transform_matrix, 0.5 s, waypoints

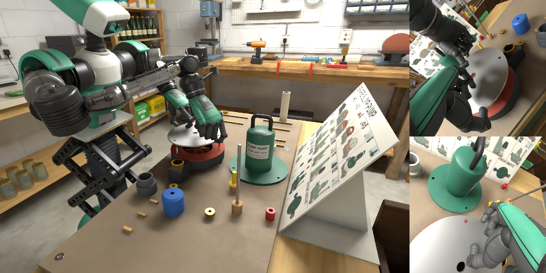R 564 -85 934, -20 13 -97, 91 -35 -23, 28, tips 16 19 106, 15 81 108, 6 43 74, -10 40 66, -21 39 60. L 448 -35 927, 16 -1 -99, -91 37 -15, 26, tips 20 -18 109, 17 -75 107, 6 -43 74, -10 -40 66, -22 -39 60. Base. Camera 831 -684 1254, -38 82 -43, 91 41 -3
right matrix: 0.372 0.906 -0.201 0.564 0.927 -0.352 0.128 -0.085 0.045 -0.234 -0.971 0.934; gripper: 0.028; thumb: 0.016 0.019 0.106; index: 0.015 0.081 0.108; middle: 0.006 0.043 0.074; ring: -0.010 0.040 0.066; little: -0.021 0.039 0.060
left matrix: -0.372 -0.915 0.157 0.448 -0.927 0.375 -0.012 -0.035 -0.047 -0.150 -0.988 0.927; gripper: 0.026; thumb: 0.020 -0.018 0.109; index: 0.017 -0.075 0.107; middle: 0.006 -0.043 0.074; ring: -0.010 -0.040 0.066; little: -0.022 -0.039 0.060
base: 0.000 0.000 0.000

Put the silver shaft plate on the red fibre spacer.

right matrix: 0.389 0.893 -0.228 0.556 0.921 -0.367 0.133 -0.077 0.035 -0.261 -0.965 0.926; gripper: 0.013; thumb: 0.016 0.020 0.106; index: 0.021 0.054 0.097
left matrix: -0.388 -0.909 0.155 0.459 -0.921 0.389 -0.025 -0.032 -0.038 -0.153 -0.988 0.928; gripper: 0.011; thumb: 0.018 -0.032 0.101; middle: 0.006 -0.043 0.075; ring: -0.011 -0.040 0.066; little: -0.021 -0.039 0.060
